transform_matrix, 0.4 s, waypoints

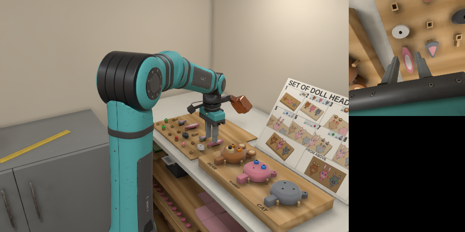R 473 419 55, 0 0 -100, -17 99 0, 34. Base. Camera -10 -617 666, 28 87 -41, 95 -32 -3
matrix: -0.985 -0.171 0.003 0.473 -0.171 0.985 -0.001 0.419 -0.003 -0.002 -1.000 0.055; gripper: 0.034
base: 0.000 0.000 0.000

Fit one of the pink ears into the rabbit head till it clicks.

matrix: -0.985 -0.171 0.004 0.474 -0.171 0.985 -0.001 0.418 -0.004 -0.002 -1.000 0.034
